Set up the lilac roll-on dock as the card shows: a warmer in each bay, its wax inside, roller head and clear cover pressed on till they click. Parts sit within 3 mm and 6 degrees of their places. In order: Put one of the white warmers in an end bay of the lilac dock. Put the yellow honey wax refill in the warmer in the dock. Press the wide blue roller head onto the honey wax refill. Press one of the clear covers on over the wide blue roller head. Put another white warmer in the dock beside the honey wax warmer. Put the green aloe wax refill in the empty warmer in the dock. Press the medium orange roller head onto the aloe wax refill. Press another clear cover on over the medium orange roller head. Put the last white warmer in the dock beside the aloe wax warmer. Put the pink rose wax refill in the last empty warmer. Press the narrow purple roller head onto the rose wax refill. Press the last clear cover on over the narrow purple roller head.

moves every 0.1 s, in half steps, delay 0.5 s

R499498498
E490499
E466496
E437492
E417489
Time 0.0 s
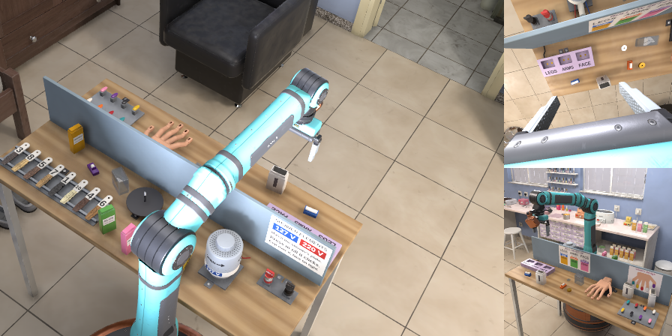C548 R567817551500600500416500554110

E420489
E443493
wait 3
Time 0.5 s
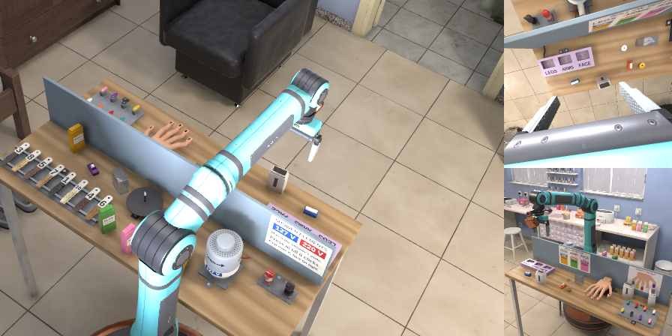C548 R567817551500600500416500554110

hold
hold
hold
hold
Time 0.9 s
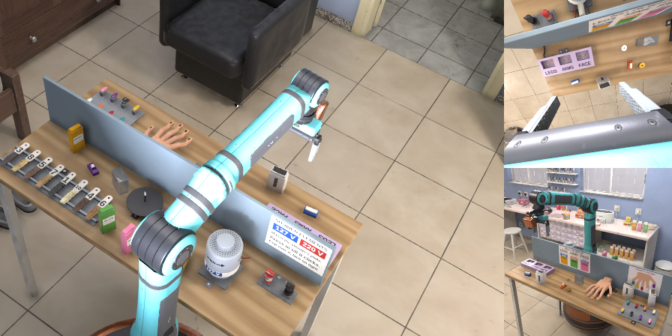C548 R567817551500600500416500554110

B499506500
B496516500
B493529500
B490541500
B488551500
B486559500
B484565500
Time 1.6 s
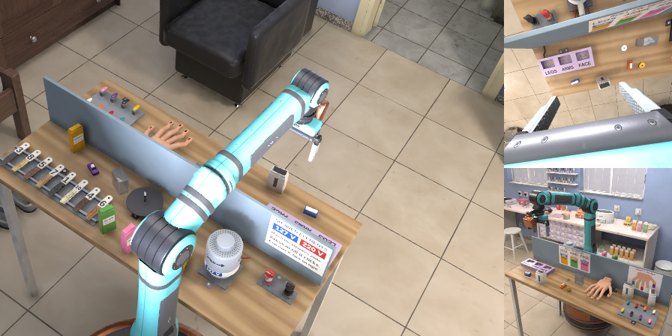C548 R567817551500600500416500554110

B484568500
B483569501
B484568501
B484565500
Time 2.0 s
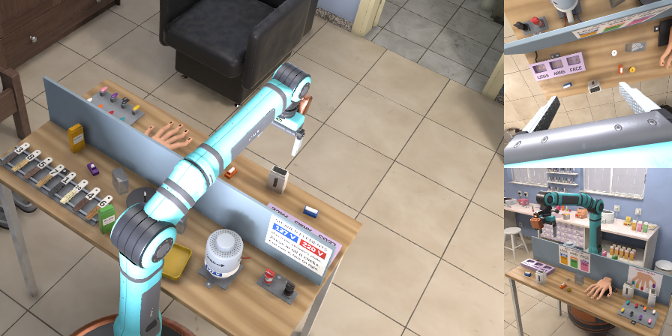C548 R553817556500600500416500554110

B486559500
B488551500
B491541501
B493529500
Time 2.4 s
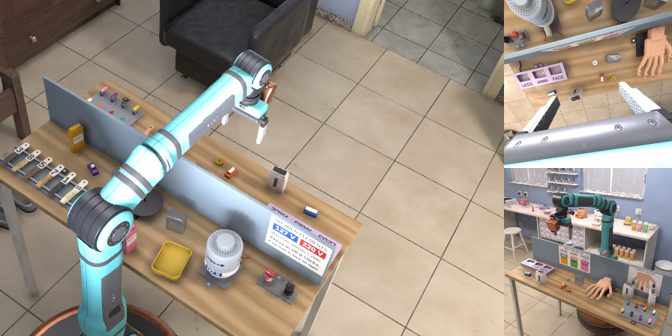C548 R527817565500600500416500554110

B496517500
hold
hold
hold
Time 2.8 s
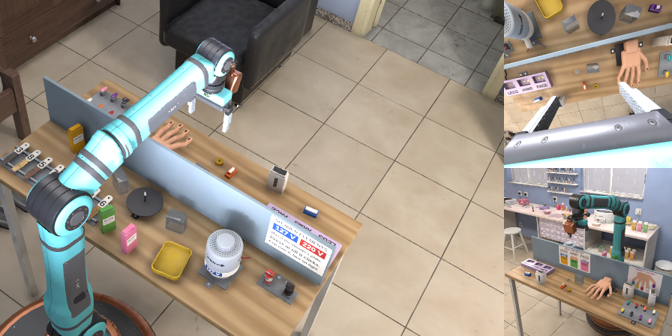C548 R503817573500600500416500554110

hold
hold
R502480499502502499460
R507466500503506498460
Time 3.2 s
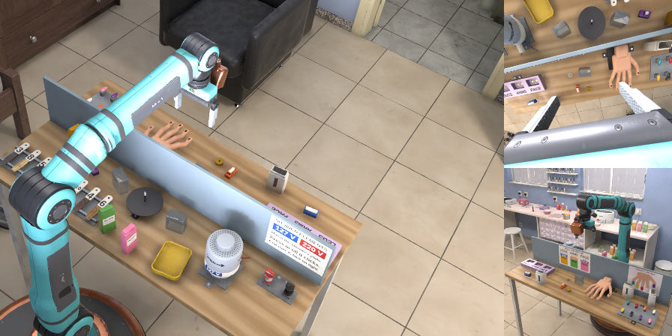C548 R495817576500600500416500554110

R521464503507514496460
R534482504510524493500
R556512508514536488500
R574538510517548483500
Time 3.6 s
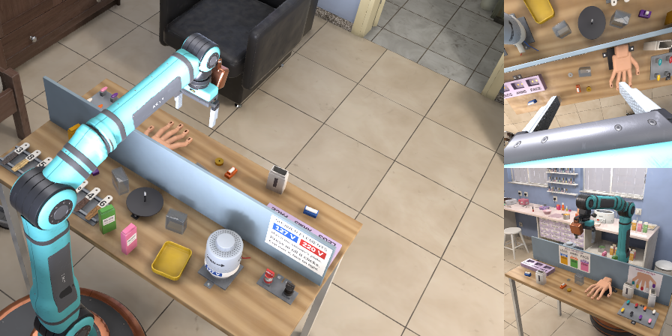C548 R496817576500600500416500554110

R592560515519558476462
R604576514522566471500
R613586514521570468500
R615590512519572464500
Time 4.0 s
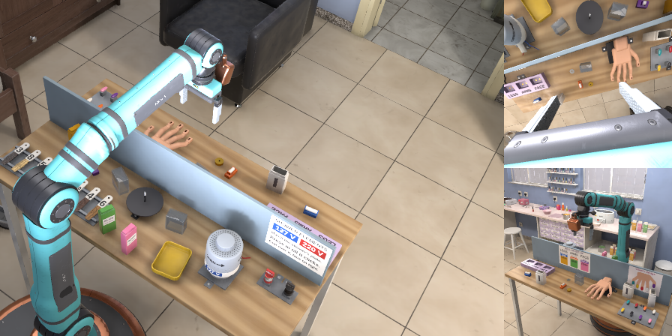C548 R500812576502600504421500561107

R617590510515572462500
R616592505511574461500
R615592503507574460500
R614594503502572460500
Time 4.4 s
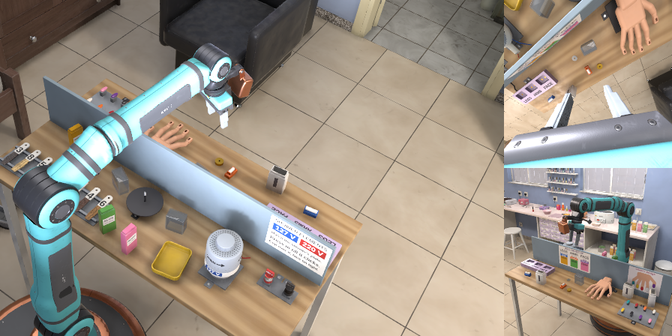C548 R515823579518598511446500584058

R612594503498570460500
R606590501494566462500
R594586498492558467500
R577576496493546475500
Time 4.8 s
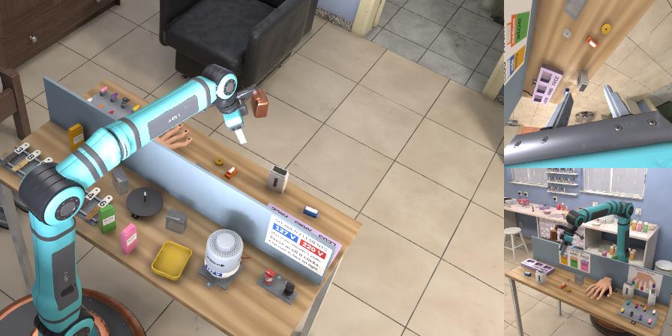C548 R535838581541591506485500599058

R556564493493532483500
R538550492494518489500
R521532493498508494500
hold
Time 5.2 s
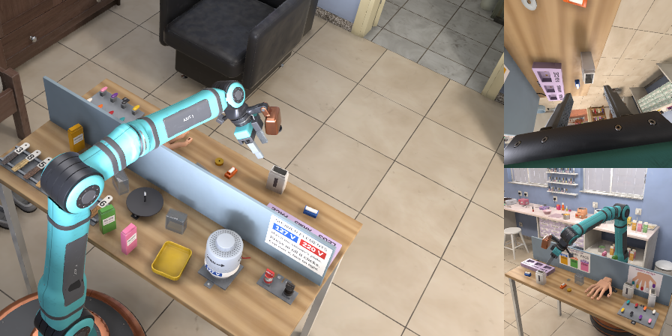C548 R554854581558580485525500597058

hold
hold
hold
hold
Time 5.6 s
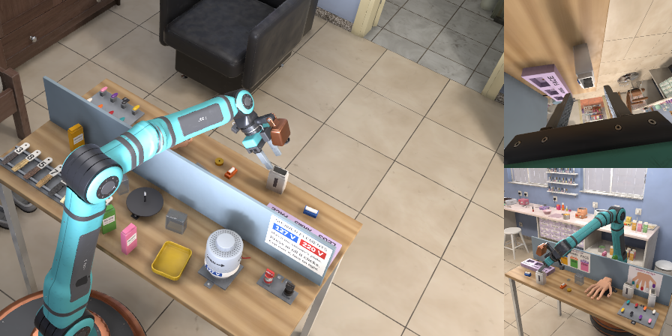C548 R563865580561574471542500591058

R497496499
R496494497
hold
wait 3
R507518497
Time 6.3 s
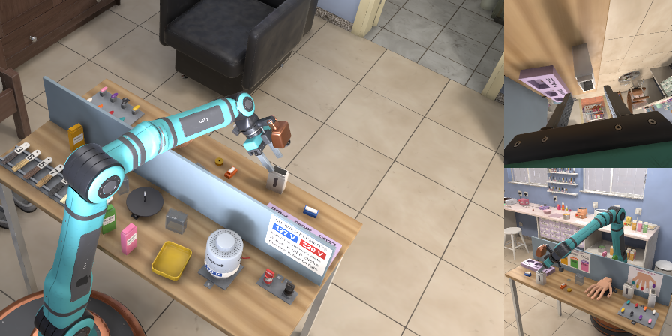C548 R564866580562573471543500590058

R518540491
R527560487
R528564485
R521552488
R514536491
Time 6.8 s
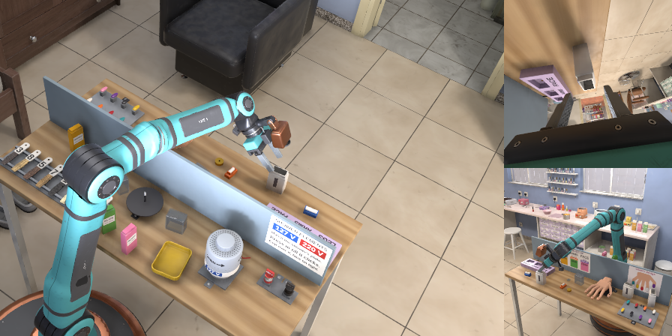C548 R564866580562573471543500590058

R506518495
hold
R499498498500502500500
R499498498500502500486
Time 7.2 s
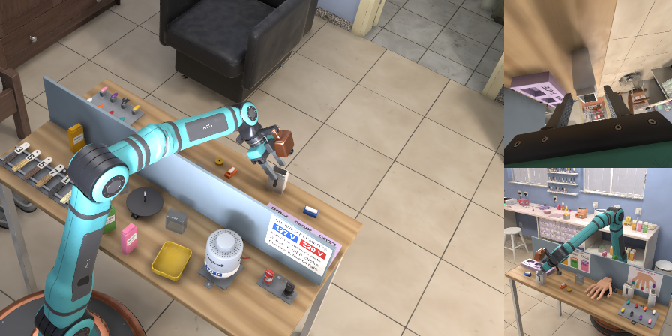C548 R568876578562573471543500590058

hold
hold
hold
R497498499500500500488
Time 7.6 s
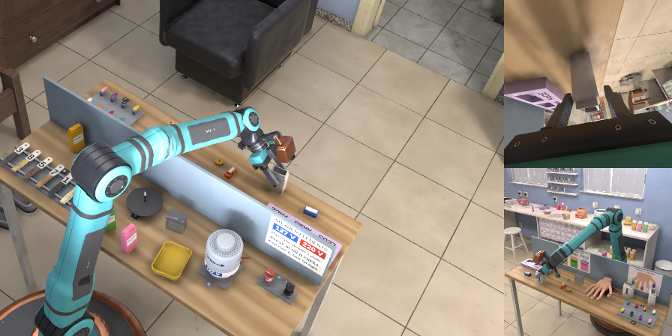C548 R570880577562573471543500590058

hold
hold
hold
R498496501
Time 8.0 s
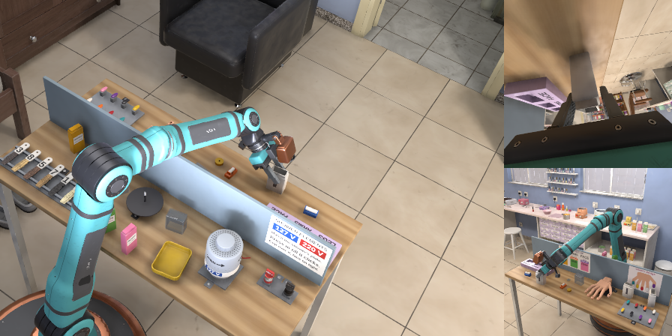C548 R570880577561573470543500590044

R498492501
R498484501
R499470498
R496458497
R496454497
R497456499
R498470501
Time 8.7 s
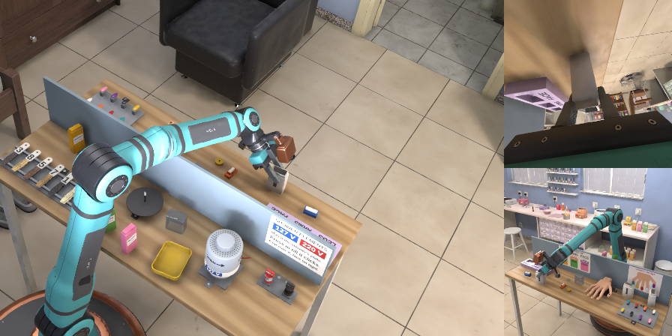C548 R570880577561573470543500590036

hold
R497494499
hold
hold
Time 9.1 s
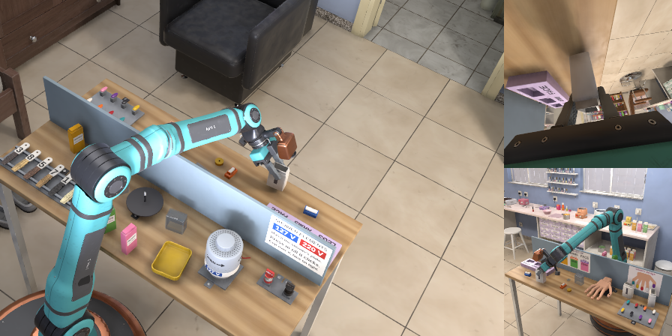C548 R570874577561574470544500590036

R503480488
R512466474
R525458446499502498500
R539464419499504498500
R553472390499506498500
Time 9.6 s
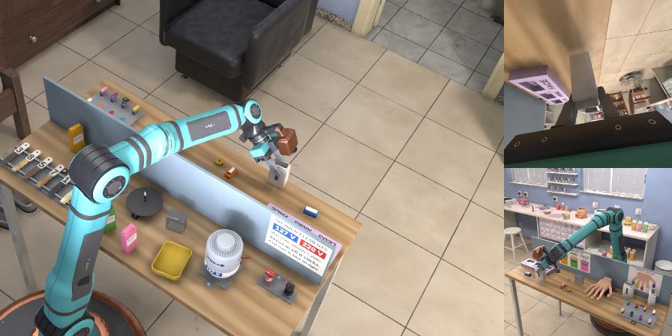C548 R570871577561573470543500590036

R564476368500508500500
R570480355500508500500
R574484351500510500500
R572484351499510498500
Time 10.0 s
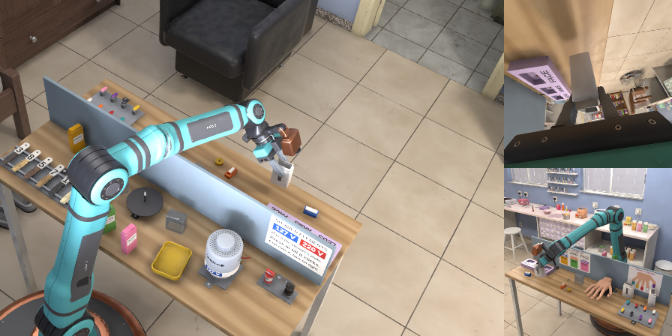C548 R573867572561573470544500590036

R570486354499508498500
R564490362499508498500
R557496376499506498500
R547508400499506498500
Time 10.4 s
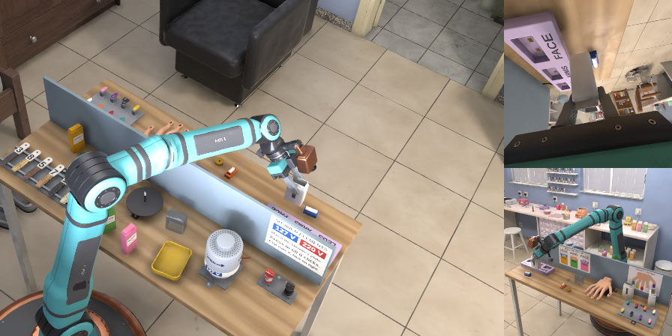C548 R584863550560574468548500588036

R536520421499504498500
R523532450
R512538471500502500500
R502528489
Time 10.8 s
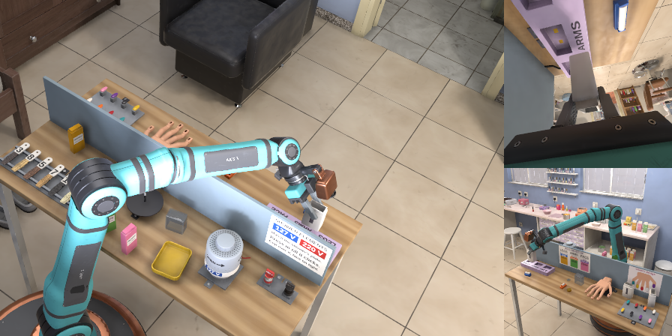C548 R596862526558573465552500586036

R500514496
R497502499
hold
hold
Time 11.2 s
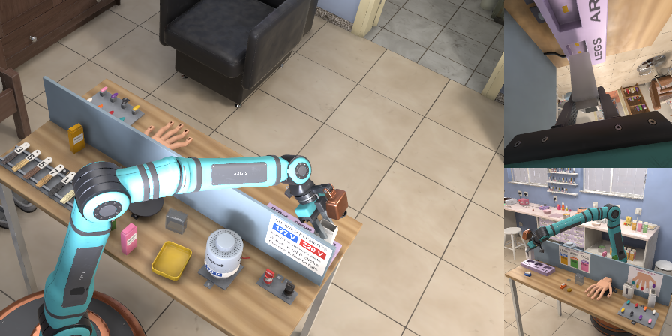C548 R602866514558573463554500584036

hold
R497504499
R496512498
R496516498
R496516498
